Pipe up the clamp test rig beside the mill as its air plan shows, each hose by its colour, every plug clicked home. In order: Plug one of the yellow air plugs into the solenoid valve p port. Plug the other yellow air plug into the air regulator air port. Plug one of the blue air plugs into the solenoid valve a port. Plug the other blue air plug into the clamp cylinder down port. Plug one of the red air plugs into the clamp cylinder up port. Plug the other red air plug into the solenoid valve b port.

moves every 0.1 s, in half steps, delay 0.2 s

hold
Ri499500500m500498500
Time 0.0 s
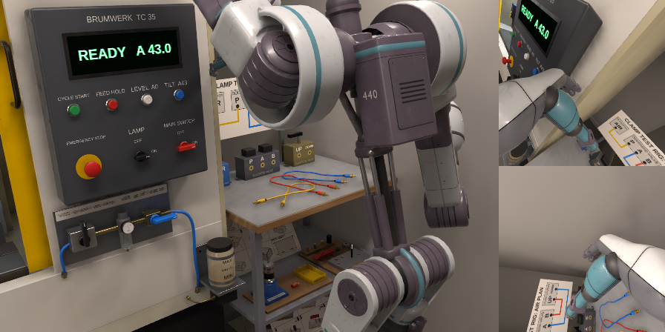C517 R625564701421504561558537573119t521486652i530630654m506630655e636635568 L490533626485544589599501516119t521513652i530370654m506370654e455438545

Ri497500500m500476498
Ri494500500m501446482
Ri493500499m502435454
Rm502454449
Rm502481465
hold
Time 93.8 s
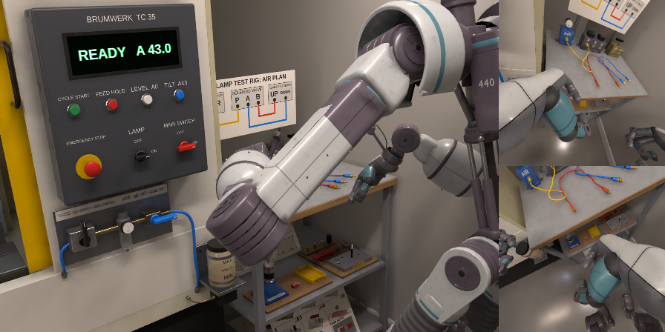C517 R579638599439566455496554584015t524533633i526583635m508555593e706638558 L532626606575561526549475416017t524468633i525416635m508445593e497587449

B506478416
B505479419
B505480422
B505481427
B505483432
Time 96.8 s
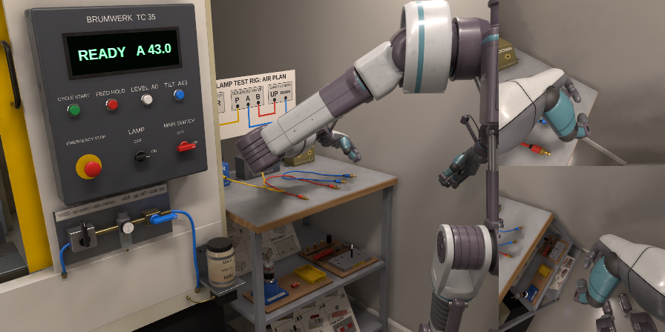C517 R655638625425566501548554570015t524533633i526583635m508555593e732638514 L602633696565572474473489404017t524468633i525416635m508445593e505588582

L458542582513508506500
L461548576513510506500
L471548556511510507500
L484546532511508505500
L494528513
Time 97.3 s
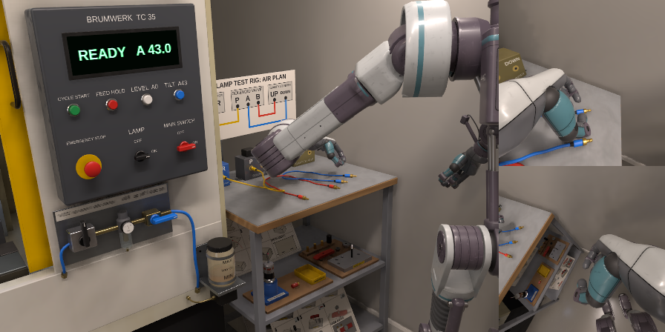C517 R655638625425566501548554570015t524533633i526583635m508555593e732638514 L590644717559577475465497406017t524468633i525416635m508445593e517596596

L498510502
L500498498502500502500
hold
hold
L512510502
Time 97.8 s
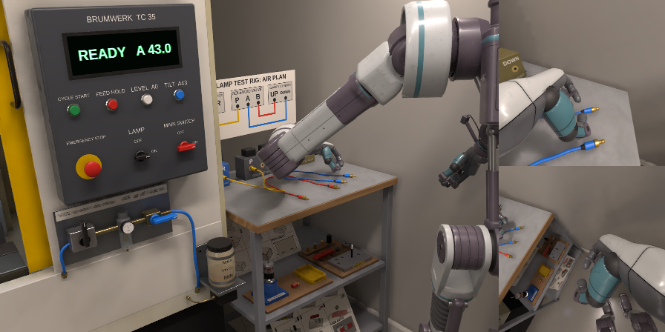C517 R655638625425566501547554570015t524533633i526583635m508555593e732638514 L589649720557579477462500407017t524468633i525416635m508445593e521599599

L526522501500498500500
L534530500
L530530498
L522528499
L514526498
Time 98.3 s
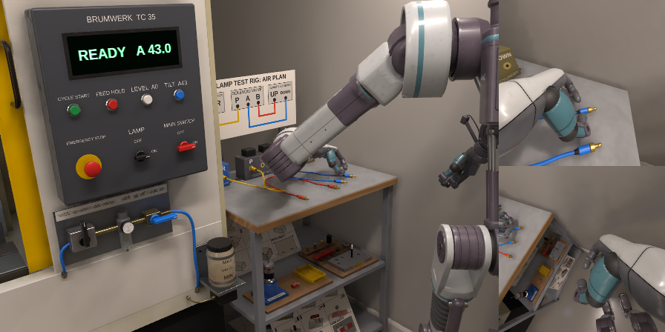C517 R655638625425566501548554570015t524533633i526583635m508555593e732638514 L594653720558579478463500407017t524468633i525416635m508445593e523601599

L506522499
L502518500
L500510500
hold
hold
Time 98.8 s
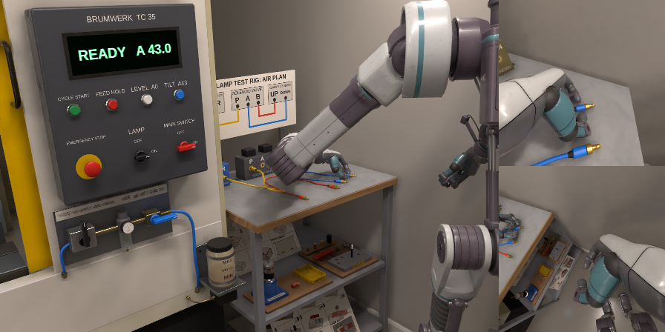C517 R655638625425566501547554570015t524533633i526583635m508555593e732638514 L596658720558579478463501407017t525468633i525416635m508445593e526604600

Lt499500500m500501500
Li500500501
hold
Lm500500501
hold
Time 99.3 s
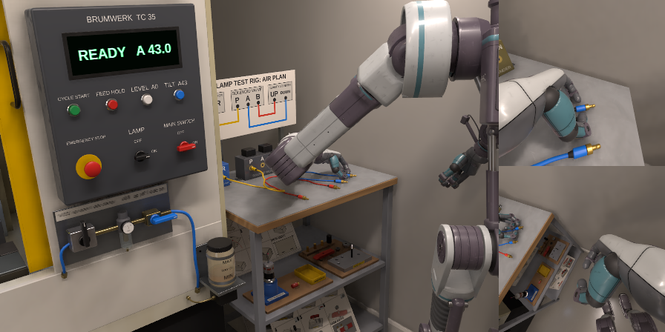C517 R655638625425566501547554570015t524533633i526583635m508555593e732638514 L596658720558579478463501407016t525468633i526416635m508446593e526604600

hold
Lt499500500
hold
Lt499499500i500501500
Lt499495500i500505500
L498504500
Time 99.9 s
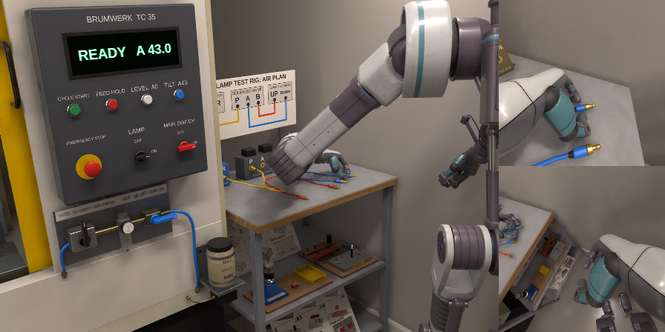C517 R655638625425566501547554570015t524533633i526583635m508555593e732638514 L596658720558579478463501407016t524468633i526416635m508446593e526604600

Li501505500
Li501505500
Li500505500
Lt499498500i500505500
L500504500t499497500i500505500
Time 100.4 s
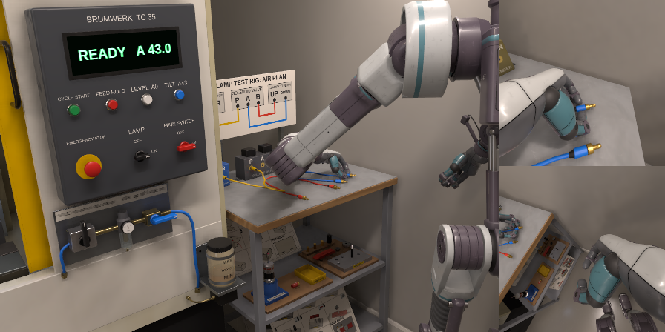C517 R655638625425566501547554570015t524533633i526583635m508555593e732638514 L596658720557579478463500407008t525463633i527423635m508446593e526604600

Lt500496500i501505500
Lt499496500i500505500
Lt499496500i500499500
Lt500494498i501506497m500500498
Lt501486494i503514492m500500496
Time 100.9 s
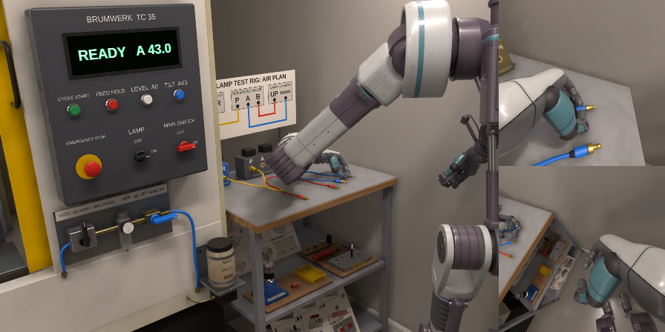C517 R655638625425566501547554570015t524533633i526583635m508555593e732638514 L596658720557579478463500407002t525460633i527430636m508446593e526604600

Lt502480490i504520488
Li504519489m500500496
Lm500500496
Lt502480490m500500496
Lm500500496
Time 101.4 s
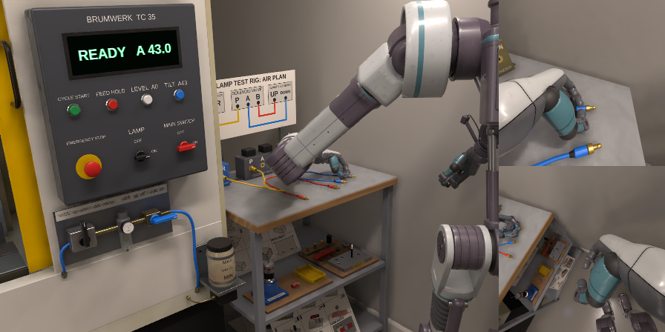C517 R655638625425566501547554570015t524533633i526583635m508555593e732638514 L596658720557579478463500407000t525458633i528431635m508446589e526604600

L498492498
L494478499500496500500m500500496
L488468500500484500500t502481490i504518489
L482468498500470500500t501485492i503514491m500500496
L477474495500462500500t501489495i502511494m500500497
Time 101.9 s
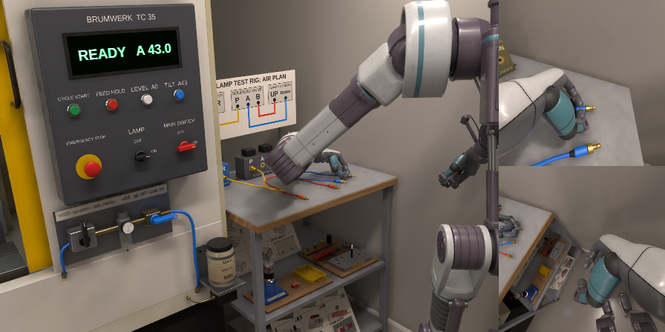C517 R655638625425566501547554570015t524533633i526583635m508555593e732638514 L596657720558579478464500407000t525458633i527431636m508446583e525603599

L473478493500460500500t501488494i502512493m500499498
L471480496502458502500t502486493i503514492m500498499
L469482496502458502500t502484492i503515491
L469484496502460500500t503482490i504517489
L465486496500460500500t503480489i504519487
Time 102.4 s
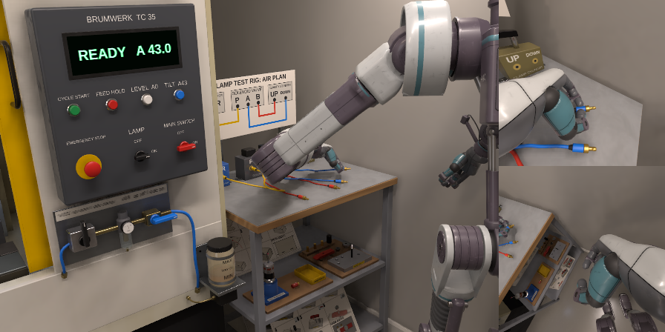C517 R655638625424566501547554570015t524533633i526583635m508555593e732638514 L590650720561579497495500400000t524458633i527431636m508445578e515599588

L463488495500460500500
L461490495500460502500
L459492495500460502500
L457492495500458502500
L455494496500458502500
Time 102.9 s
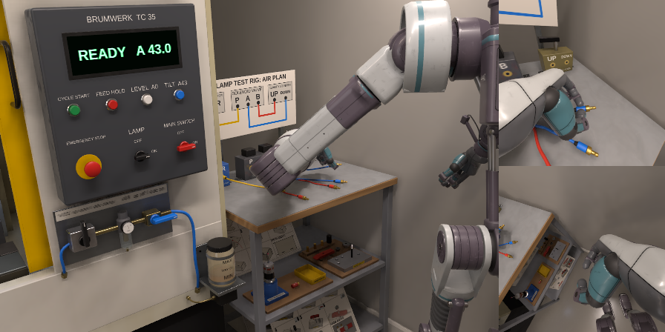C517 R655638625424566501547554570015t524533633i526583635m508555593e732638514 L581646720559579519530500405000t525458633i528431636m508444578e516604576

L455496496500458502500
L453498496500458502500
L453500496498460502500
L453500496498460502500
L451500498498458502500
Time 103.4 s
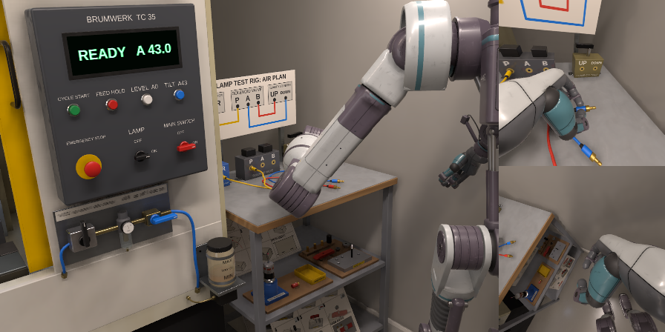C517 R655638625424566501547554570015t524533633i526583635m508555593e732638514 L568643720548578539562501422000t525458633i528431636m508444578e529618566

L451502498498458502500
L454502500499458504500
L454502500499458504500
L456506500498460502500
L456504502498460502500
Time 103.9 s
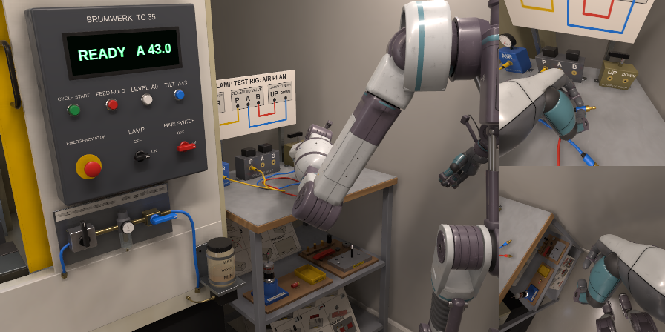C517 R655638625425566501547554570015t524533633i526583635m508555593e732638514 L554643720531579553586501449000t525458633i528431636m508444578e545628564

L456506502498458502500e554520529
L458506503498458502500
L458508503498458502500
L460508505498460502500
L462510505498460502500
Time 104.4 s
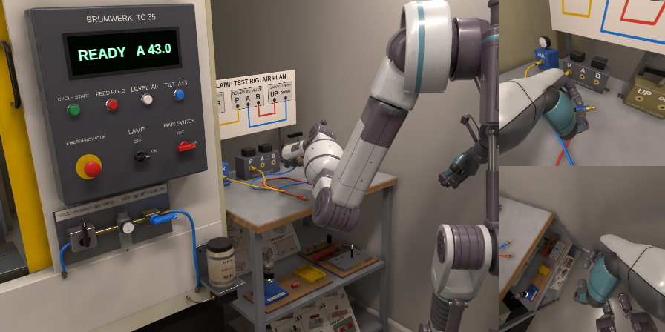C517 R655638625425566501548554570015t524533633i526583635m508555593e732638514 L541643720510579561598501482000t525458633i528431636m508444578e559633570

L465510507498458502500
L467510508498458502500e540498559
L467508510498458502500
L469510510498460500500t503481490i504518488
L475510511498460500500
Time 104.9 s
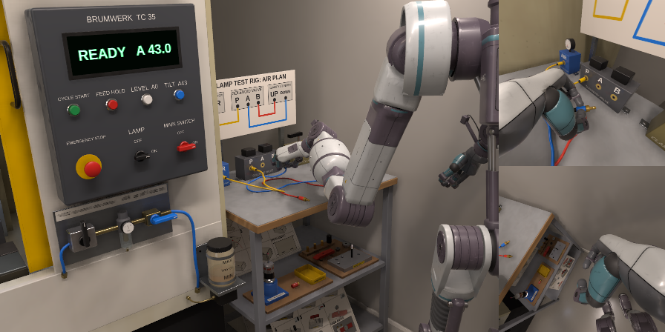C517 R655638625425566501548554570015t524533633i526583635m508555593e732638514 L530645721488579561598501518000t525458633i528431636m508444578e570635582

L477510513496458501500t503480490i504519488
L482510514496458501500t503480489
L484512516498460502500
L486512516498470502500
L488510514498480500500
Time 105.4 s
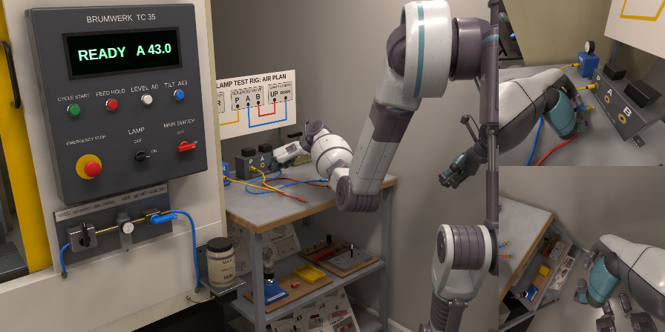C517 R655638625425566501548554570015t524533633i526583635m508555593e732638514 L521647724468579552586501552000t525458633i527432636m508444578e580632599

L493504507t503481490i504518488
Lt503485492i503514491m500500499
Lt502489495i502511494m500500498
Lt502491496i502509495m500500499
hold
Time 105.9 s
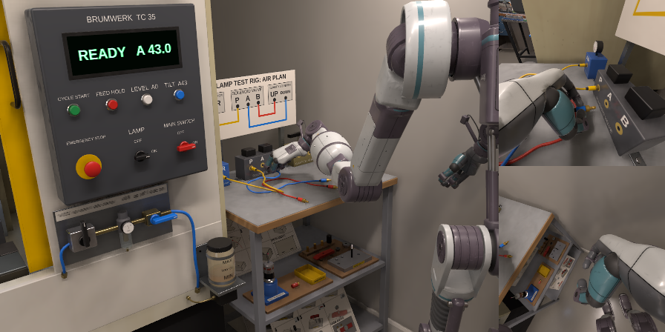C517 R655638625425566501548554570015t524533633i526583635m508555593e732638514 L518649726460579546576502564000t525458633i527432636m508444578e582628608

L500502502m500500501
hold
L500500500
hold
L498500500
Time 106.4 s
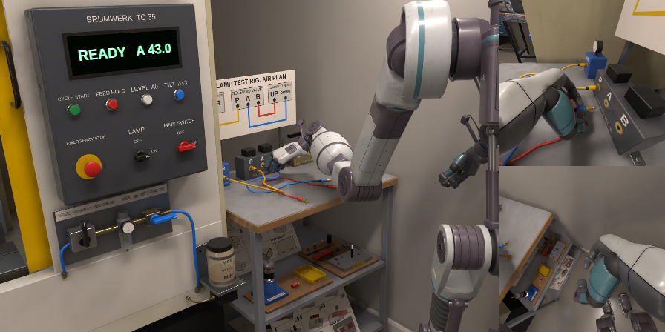C517 R655638625425566501547554570015t524533633i526583635m508555593e732638514 L518649726460579546577502564000t525458633i528432636m508444578e583628608

L491498507e489494507
L482496514e484488514
L478496517
L481498512
L491498507
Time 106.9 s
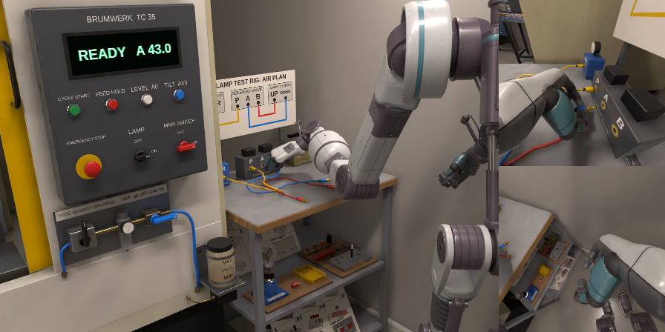C517 R655638625425566501547554570015t524533633i526583635m508555593e732638514 L515648728460579546576502564000t525458633i528432636m508444578e581627609

hold
hold
hold
hold
hold
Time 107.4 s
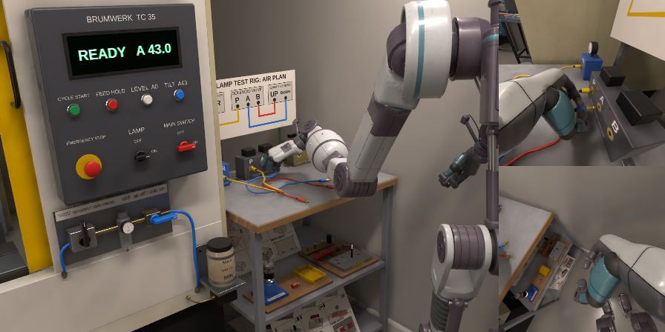C517 R655638625425566501547554570015t524533633i526583635m508555593e732638514 L514648730460579546577502564000t525458633i528432636m508444578e580626611

hold
hold
hold
L498502502
L495502507
L495500509
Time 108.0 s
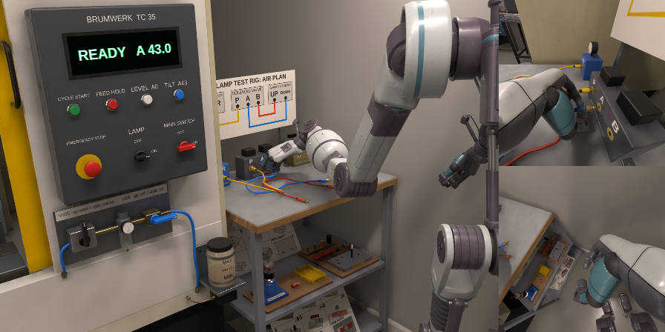C517 R655638625425566501547554570015t524533633i526583635m508555593e732638514 L514648730460579546577502564000t525458633i528432636m508444578e580626611

L495498507
L497500504
L495500505
L497498504
L497498504
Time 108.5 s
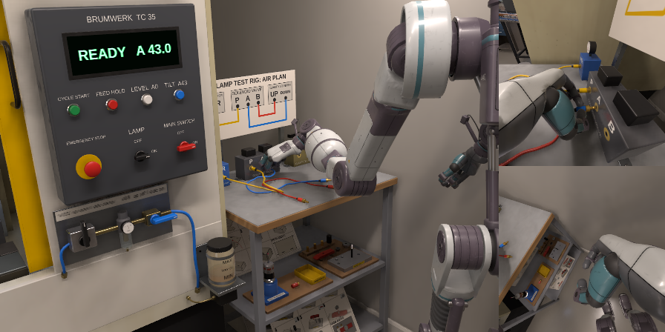C517 R655638625425566501547554570015t524533633i526583635m508555593e732638514 L513648731460579546577502564000t525458633i528432636m508444578e579625613

L497498506
L495498507
L493496509t502490495i502510494m500500501
L492498513t502488494i502512493
Lt502486493i502514492
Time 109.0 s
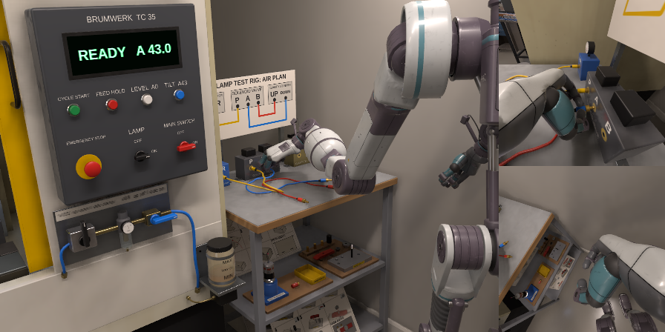C517 R655638625425566501547554570015t524533633i526583635m508555593e732638514 L512648732460579545577502564000t525458633i528431636m508444578e579624614

L495502507t503484492i503515490
Lt504482491i503517489
Lt504480489i503519487
Lt505480490
hold
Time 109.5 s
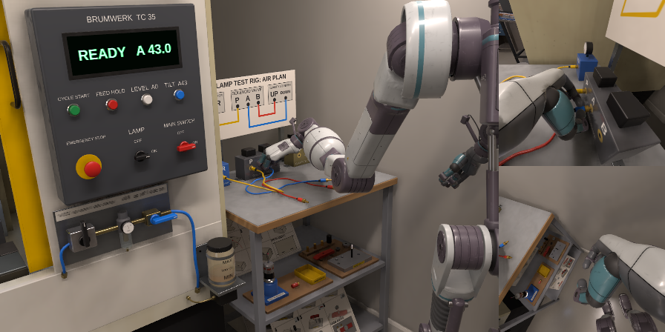C517 R655638625425566501547554570015t524533633i526583635m508555593e732638514 L511648734460579546577502564000t523458633i527431636m508444579e578623615

hold
hold
hold
hold
hold
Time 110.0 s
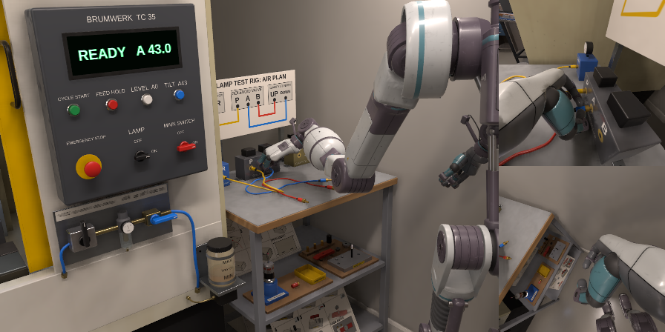C517 R655638625425566501547554570015t524533633i526583635m508555593e732638514 L511648734460579546577502564000t524458633i528431636m508444579e578623615

hold
hold
hold
hold
hold
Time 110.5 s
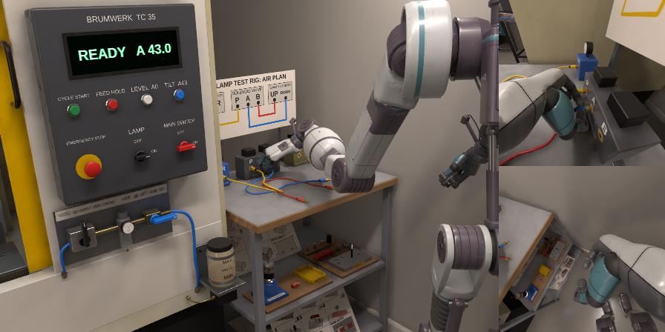C517 R655638625425566501547554570015t524533633i526583635m508555593e732638514 L511648734460579546576502564000t524458633i528431636m508444579e578623615

hold
hold
hold
hold
hold
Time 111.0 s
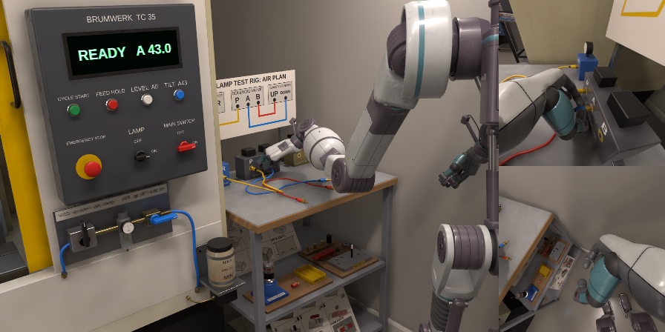C517 R655638625425566501547554570015t524533633i526583635m508555593e732638514 L511648734460579546576502564000t524458633i528431636m508444579e578623615

hold
hold
hold
hold
hold
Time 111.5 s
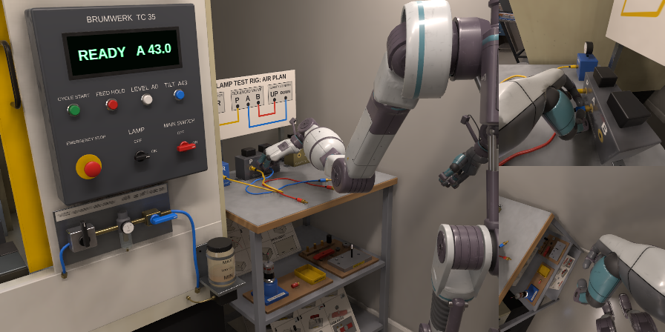C517 R655638625425566501547554570015t524533633i526583635m508555593e732638514 L511648734460579546576502564000t524458633i528431636m508444579e578623615

hold
hold
hold
hold
hold
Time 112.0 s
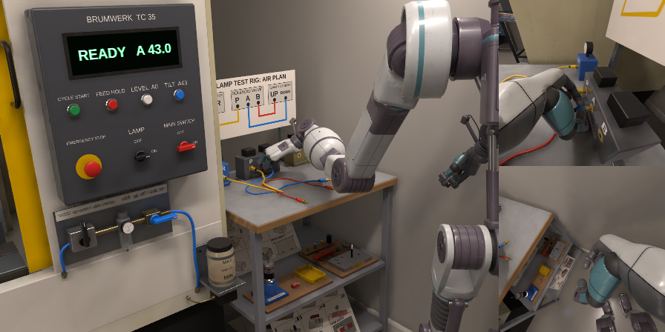C517 R655638625425566501547554570015t524533633i526583635m508555593e732638514 L511648734460579546576502564000t524458633i528431636m508444579e578623615

hold
hold
hold
hold
hold
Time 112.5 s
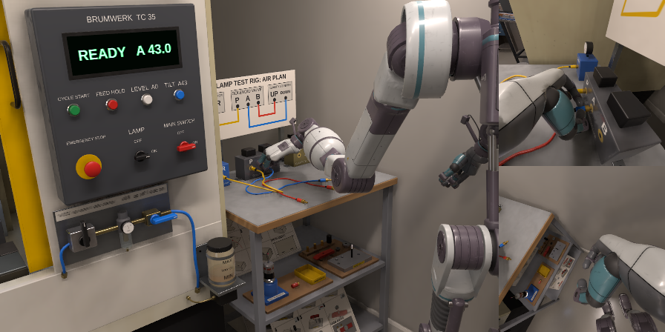C517 R655638625425566501547554570015t524533633i526583635m508555593e732638514 L511648734460579546576502564000t524458633i528431636m508444579e578623615

hold
Lt506480490
hold
hold
hold
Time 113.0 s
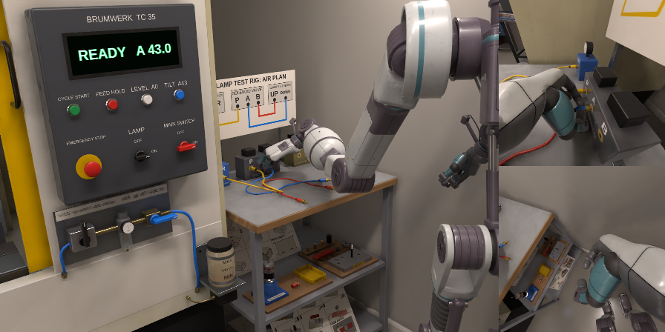C517 R655638625425566501547554570015t524533633i526583635m508555593e732638514 L511648734460579546577502564000t524458633i528431636m508444579e578623615

hold
hold
hold
hold
hold
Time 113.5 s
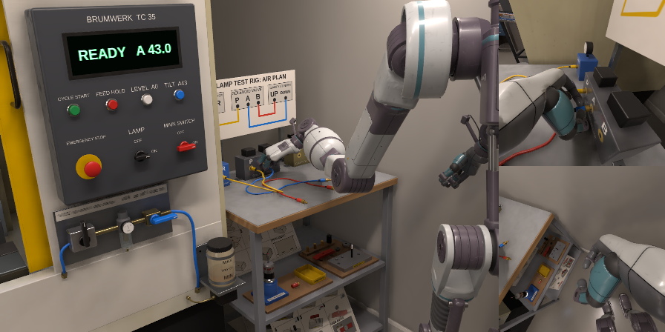C517 R655638625425566501547554570015t524533633i526583635m508555593e732638514 L511648734460579546577502564000t524458633i528431636m508444579e578623615

hold
hold
hold
hold
hold
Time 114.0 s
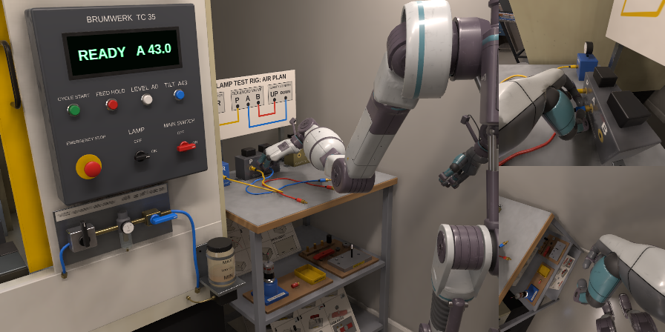C517 R655638625425566501547554570015t524533633i526583635m508555593e732638514 L511648734460579546577502564000t524458633i528431636m508444579e578623615

hold
hold
hold
L498500502t505484492i502516490
L498500500t502494498i501506497
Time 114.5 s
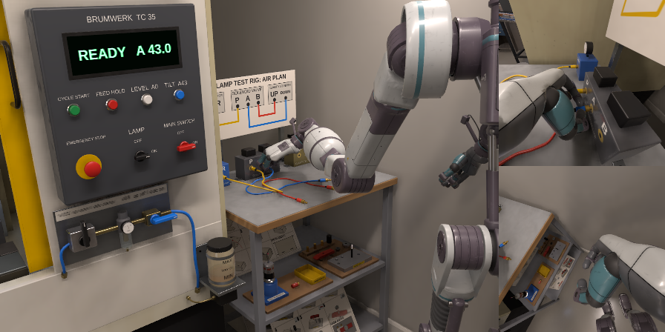C517 R655638625425566501547554570015t524533633i526583635m508555593e732638514 L511648734460579546577502564000t524458633i528431636m508444579e578623615

Lt499500500i499500500
L500500500500496500500t499501500i499499500
L507504493500484500500t500501500
L514506486500472500500t500501500i500499500
L520504481500466500500t500502500i500497500
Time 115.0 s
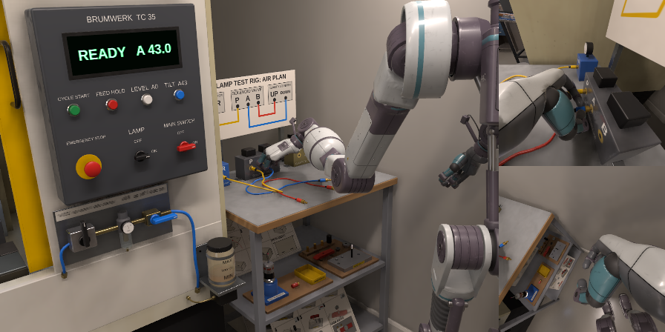C517 R655638625425566501547554570015t524533633i526583635m508555593e732638514 L511647733459579545576502565002t524459633i528431636m508444579e579623616

L522502483498466500500t500504499i499493499m500501503
L515502488498476500500i499493499m500501507
Lt500501500i499496500m500500507
Lt500498500i499499500m500500508
Lt500497500m500500507
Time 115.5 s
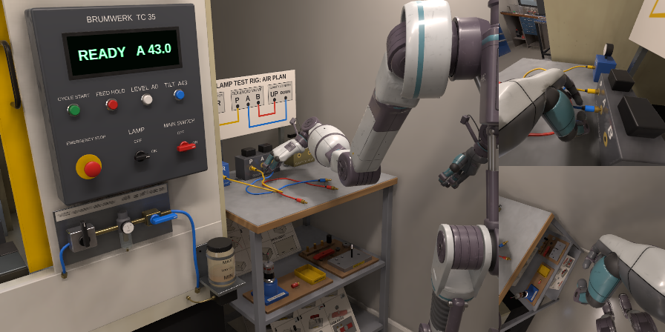C517 R655638625425566501548554570015t524533633i526583635m508555593e732638514 L515649729450579534558502582009t524464633i527424635m508445582e585619623

Lm500501505
Lm500500502
Lt500497500i500504500m500500502
L500500502t500496500i501505500
L498500502i501505500
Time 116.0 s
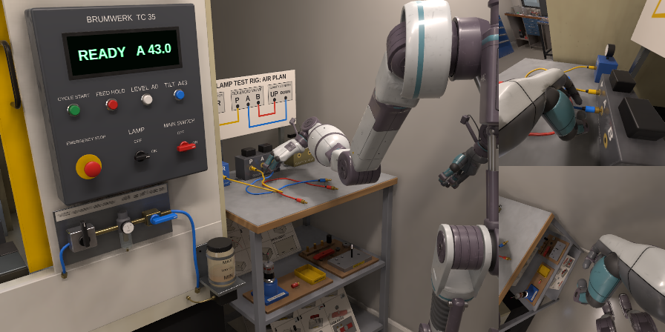C517 R655638625425566501547554570015t524533633i526583635m508555593e732638514 L514649729449580533557502582006t524461633i526423635m508445592e585619623

Lt500497500i501505500
Lt500497500i500505500
Lt500497500i500505500
Lt501496500i501505500
Lt501501500i501506499
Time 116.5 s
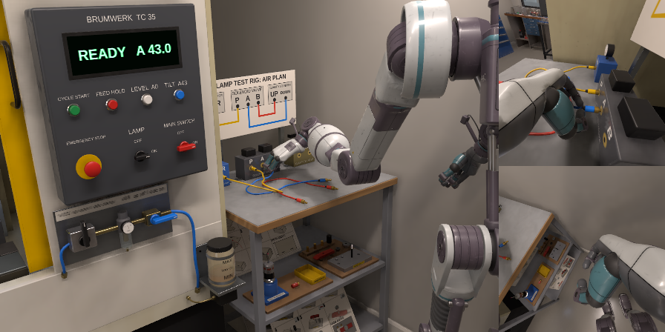C517 R655638625425566501547554570015t524533633i526583635m508555593e732638514 L514649729449580533557502582000t523456633i527430636m508445593e585619624

L497500504t501500499i500501499
L491502511t502491496i502508495m500500498
L488502518t503483492i503514491m500501496
L486502518t505478489i504520487
L484500520t506480490m500500496
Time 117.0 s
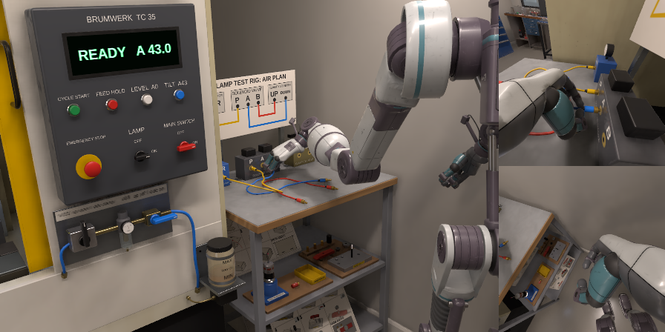C517 R655638625425566501547554570015t524533633i526583635m508555593e732638514 L514649730449580533557502582000t522455632i528433635m508445592e585618624

L482500520m500500496
L484500520m500500496
L490502515m500500496
hold
Lm500500496
